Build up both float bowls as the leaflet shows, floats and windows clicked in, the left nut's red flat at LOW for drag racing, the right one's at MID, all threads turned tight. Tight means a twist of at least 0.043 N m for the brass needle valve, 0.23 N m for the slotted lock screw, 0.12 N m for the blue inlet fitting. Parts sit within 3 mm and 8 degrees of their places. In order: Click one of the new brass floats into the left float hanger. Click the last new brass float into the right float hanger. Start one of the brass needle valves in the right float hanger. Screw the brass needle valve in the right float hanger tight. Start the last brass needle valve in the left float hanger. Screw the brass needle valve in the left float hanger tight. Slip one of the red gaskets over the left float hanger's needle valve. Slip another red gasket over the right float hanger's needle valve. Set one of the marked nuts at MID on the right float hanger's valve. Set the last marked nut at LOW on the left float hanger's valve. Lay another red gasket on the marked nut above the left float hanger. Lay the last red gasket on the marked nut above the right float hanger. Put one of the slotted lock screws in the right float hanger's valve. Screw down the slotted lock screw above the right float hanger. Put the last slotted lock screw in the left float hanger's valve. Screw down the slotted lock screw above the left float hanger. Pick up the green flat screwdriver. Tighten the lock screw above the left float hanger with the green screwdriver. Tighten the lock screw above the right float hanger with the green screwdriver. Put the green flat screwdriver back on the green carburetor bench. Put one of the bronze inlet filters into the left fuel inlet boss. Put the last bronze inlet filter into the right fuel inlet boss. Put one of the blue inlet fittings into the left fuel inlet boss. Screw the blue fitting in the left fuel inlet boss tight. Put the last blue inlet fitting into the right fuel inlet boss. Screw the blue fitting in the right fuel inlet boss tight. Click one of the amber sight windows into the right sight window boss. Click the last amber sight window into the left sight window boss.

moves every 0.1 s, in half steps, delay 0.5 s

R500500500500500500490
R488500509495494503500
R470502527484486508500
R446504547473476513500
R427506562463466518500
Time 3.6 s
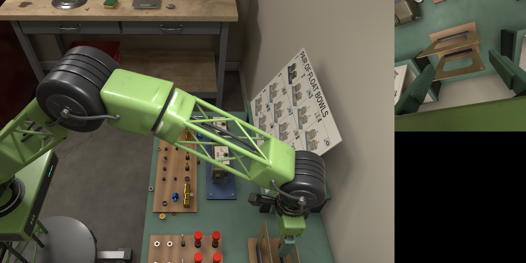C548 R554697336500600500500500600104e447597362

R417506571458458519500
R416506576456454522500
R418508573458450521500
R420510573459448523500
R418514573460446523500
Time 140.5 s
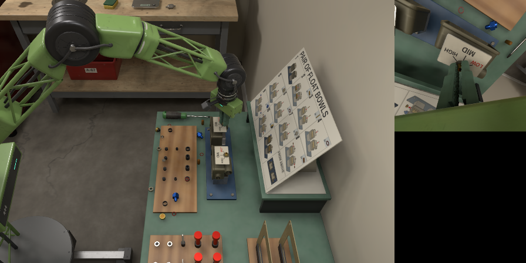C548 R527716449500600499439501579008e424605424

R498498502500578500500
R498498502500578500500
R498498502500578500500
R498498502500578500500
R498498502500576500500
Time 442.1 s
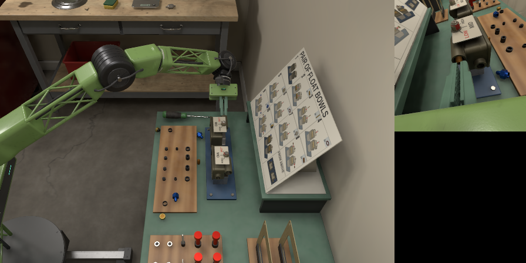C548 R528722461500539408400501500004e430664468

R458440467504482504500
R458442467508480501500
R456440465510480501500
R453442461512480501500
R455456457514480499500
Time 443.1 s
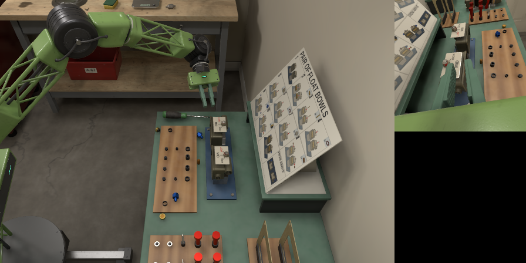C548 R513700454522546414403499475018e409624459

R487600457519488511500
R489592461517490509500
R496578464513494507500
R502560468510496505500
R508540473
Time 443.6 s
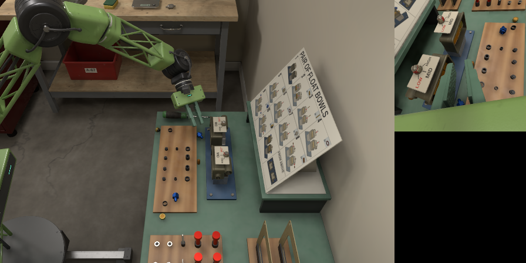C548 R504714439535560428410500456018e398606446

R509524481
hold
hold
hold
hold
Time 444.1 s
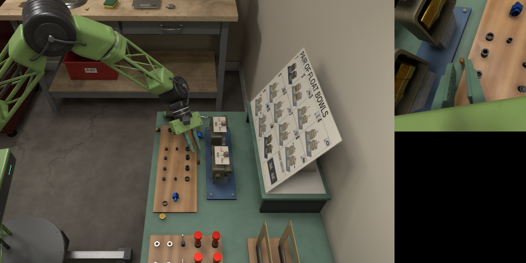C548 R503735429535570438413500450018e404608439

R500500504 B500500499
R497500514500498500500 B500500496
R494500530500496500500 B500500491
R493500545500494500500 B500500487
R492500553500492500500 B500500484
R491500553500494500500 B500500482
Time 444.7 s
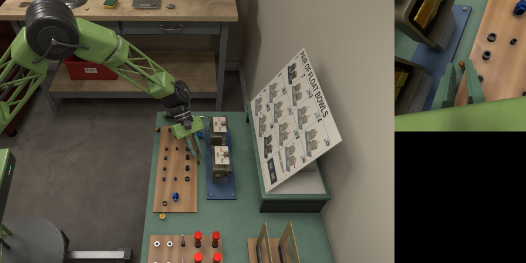C548 R504737427535571439413500450018e406610438

R489500551500494500500 B500500483
R491502543500494500500 B500500486
R494500531500496500500 B500500490
R498498514
R501500504
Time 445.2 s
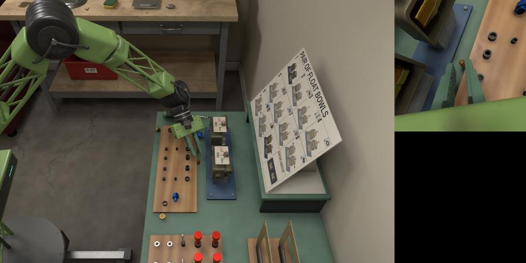C548 R504737428536571439414500449018e406610438

R500500500
hold
hold
R504512489
R511522480
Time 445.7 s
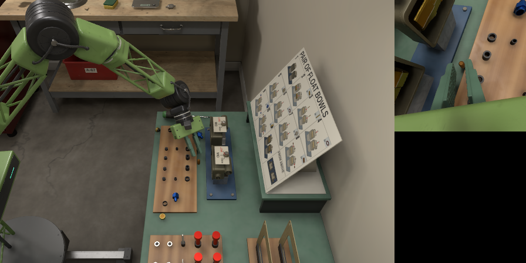C548 R504737427536570439414500450018e406610437

R513524478
R509518482
R505510491
hold
hold
R500500500500500500490
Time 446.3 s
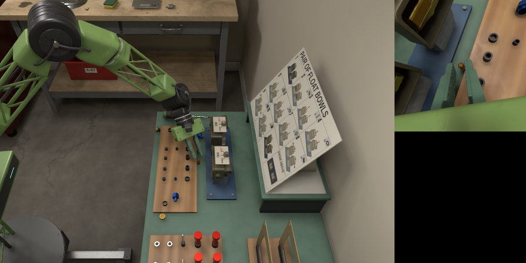C548 R505740425535571439413500450018e408611436

hold
hold
hold
hold
R500500500500500500497
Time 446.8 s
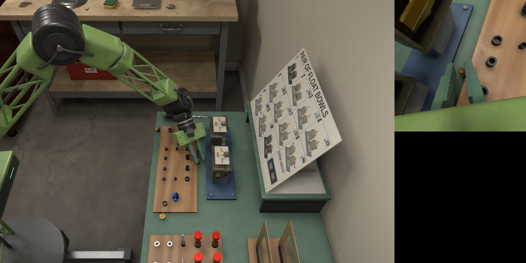C548 R506742423536571439414500450018e409613435

hold
hold
R497476507502500500500
R493450507506498497500
R496442484522494487500
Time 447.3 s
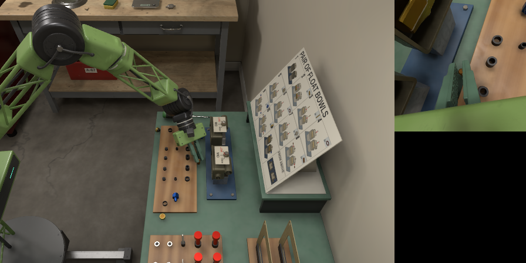C548 R506742423536571439414500450010e409613435

R503452455541490478500
R506464430553492476500
R506476420558494479500
R507482416558494481500
R505482416558496483500
R507484424557496487500
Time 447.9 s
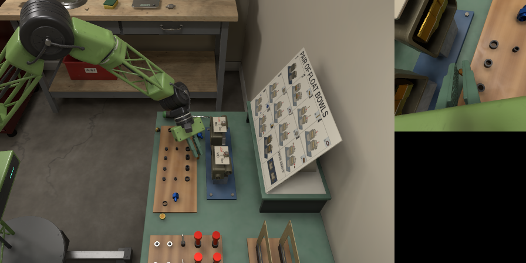C548 R505734423540573445415508448010e403605431

R512484429557496491500
R519486436558494493500
R532488447560490495500
R549490460562486497500
R567494478560480497500
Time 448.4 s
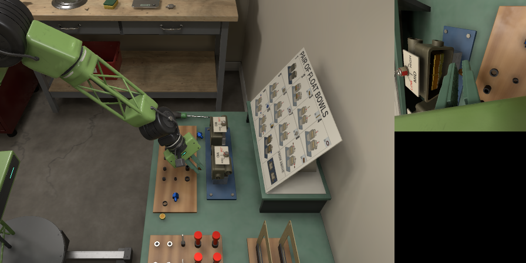C548 R507726402558581488423549459010e392591402

R576494493556474498500
R572498507547474501500
R557498518536478501500
R533498531522486499500
R513500532510494498500
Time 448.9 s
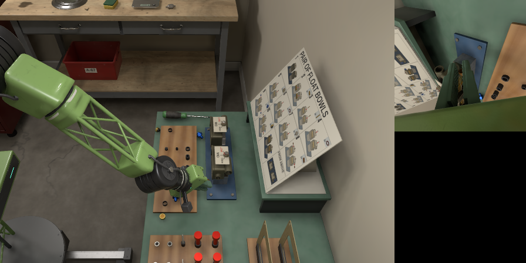C548 R515722387561571535428569487010e397594376

R503498522
hold
hold
hold
R500500502500498500500
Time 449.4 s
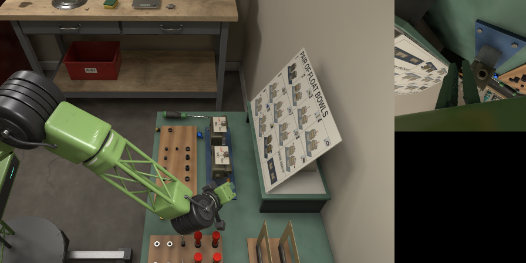C548 R531721389551551569429571500010e414613364

R499502506502498500500
R499502508502496500500
R500502510
R500500510
R500500510
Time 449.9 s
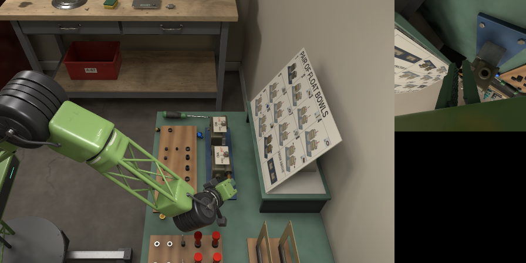C548 R532721392550550571430571500010e415613365

R502500510
R502500510
R500498510
R500500510
R500500510
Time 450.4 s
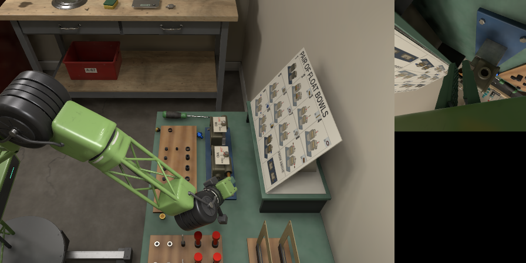C548 R531721395549549572430571499010e415614366

R500500510
R500500510
R500500510
R500500510
hold
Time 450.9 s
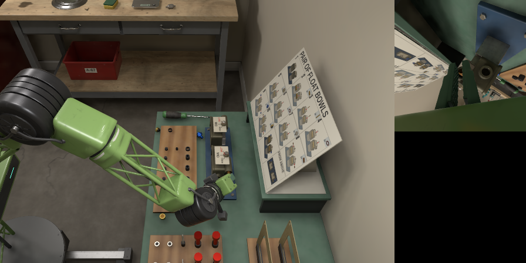C548 R532722397549549572430571499010e416614368

R500500500
hold
hold
hold
hold
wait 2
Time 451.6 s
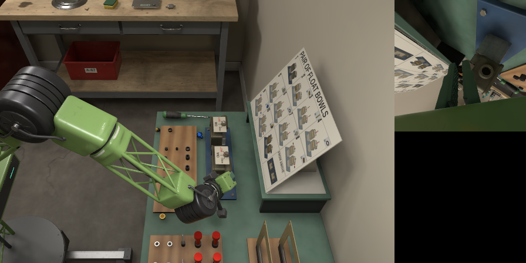C548 R531721399549549572430571499010e415613369

R500500502500500500507
hold
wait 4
R504498501
R505500493
R506500487
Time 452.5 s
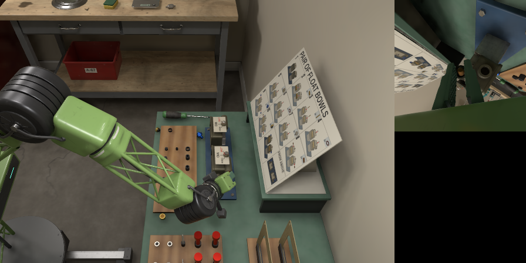C548 R531722399549549572430571499016e415613369

R504500487
hold
hold
R502500500500500500489
hold
R500500500
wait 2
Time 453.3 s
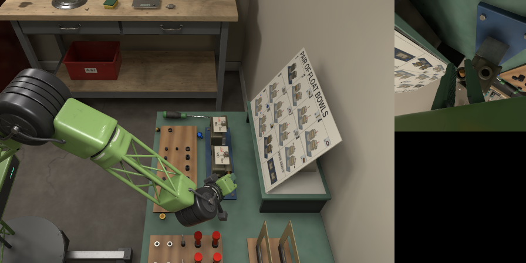C548 R532722397549549572430571499017e416614368

R500500502
R499500504
R499500506
R501500506
hold
hold
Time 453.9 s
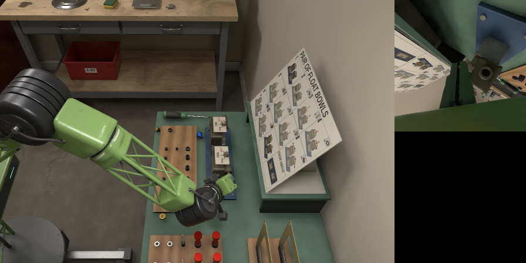C548 R532722397549549572430571499002e416614368

R489490483500502500500
R475478469498506498515
R454466479487516496500
R437462499477526495500
R423458514469530497500
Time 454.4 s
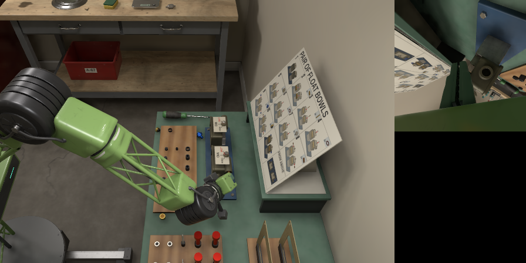C548 R532722398549549572430571499002e416614368

R418466517465530499500
R420478522464526503500
R427492525467522507500
R443506523473516508500
R458510518481510507500
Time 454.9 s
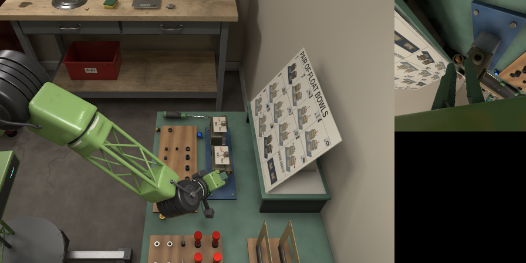C548 R525717394556552564431573501017e404601371

R477510512489504506500
R491504505
hold
hold
hold
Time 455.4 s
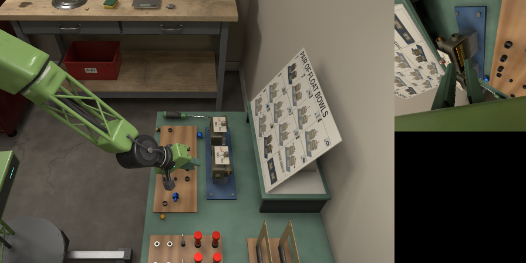C548 R502710400567568529430571495017e381583386

R500502498
R497500494500502500500 B502500501
R492500489 B504500503
R490500485500502500500 B506499505
R487500480500502500500 B507499506
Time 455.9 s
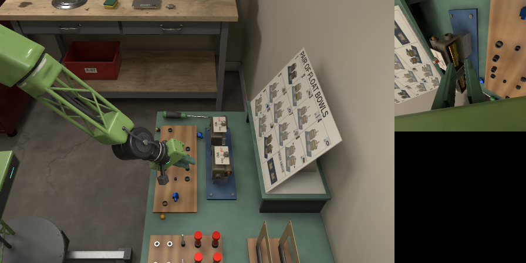C548 R499711402566571524428569493017e379581389

R484500476500504500500 B509500507
R481500476 B510499508
R478500473500504500500 B511498510
R475500465500504500500 B513498511
R474500467498504500500 B514498511
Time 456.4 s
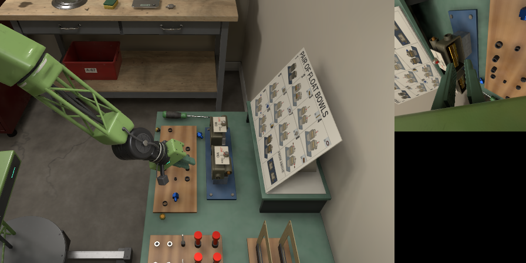C548 R499711401566571524428569493017e380581389

R474502463500506502500 B514498512
R470500465500506500500 B515498513
R470500461500504500500 B515498513
R471500462500504500500 B515497513
R469500462500506500500 B515497513
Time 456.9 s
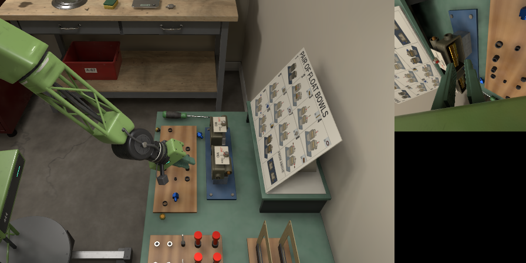C548 R499711401566571524428569493017e382579389

R470502464500506502500 B516497513
R472500465500504502500 B515497512
R473500465500504500500 B514497512
R473500469500506500500 B513497511
R477502472 B512497510
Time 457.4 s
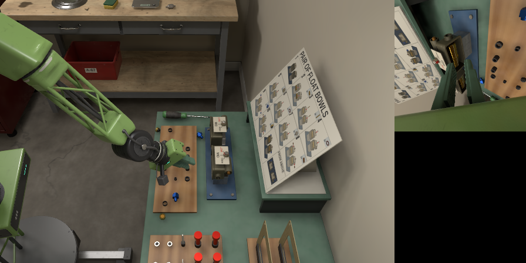C548 R499711401566571524428569493017e385576389

R480500472500504500500 B511497510
R482498476 B510497509
R484500482498502500500 B508498507
R488502484 B506499505
R490500488500502500500 B505498504
